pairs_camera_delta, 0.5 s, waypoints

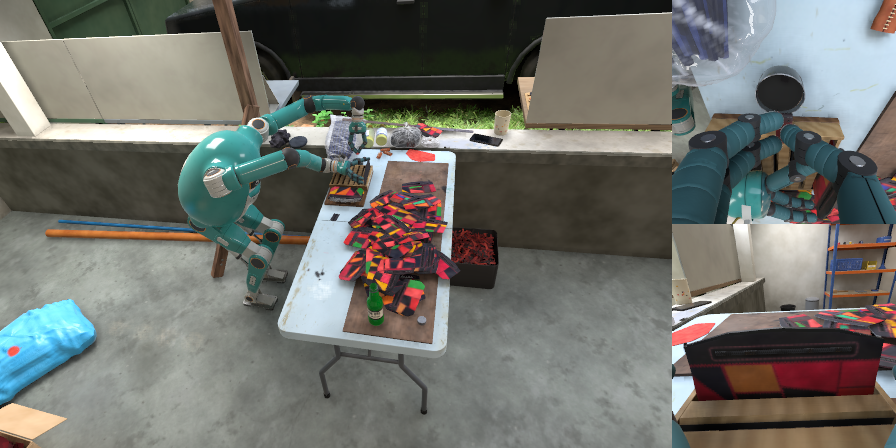R 151 -267 2160, 97 12 -20, -23 66 -72, 126, tips 0 -95 131, 12 93 134, -12 95 133. L 114 -383 2271, 3 93 38, 97 7 -25, 0, tips 0 6 144, 12 -9 146, -12 -9 146. Base. Camera 1312, -11 -75 -66

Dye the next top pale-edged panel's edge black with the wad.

R: position x=-83 y=-21 z=-58 rotation rx=+17.7 ry=+3.1 rz=+16.1 thumb thumb_x=+0 thumb_y=+1 thumb_z=+1 index index_x=+0 index_y=+0 index_z=+0 middle middle_x=+0 middle_y=-2 middle_z=+1 | L: position x=+0 y=+0 z=+0 grip=+1 thumb thumb_x=+0 thumb_y=-23 thumb_z=-14 index index_x=+0 index_y=+18 index_z=-9 middle middle_x=+0 middle_y=+18 middle_z=-9 | base forward=+0 left=+0 turn_left=+0.0
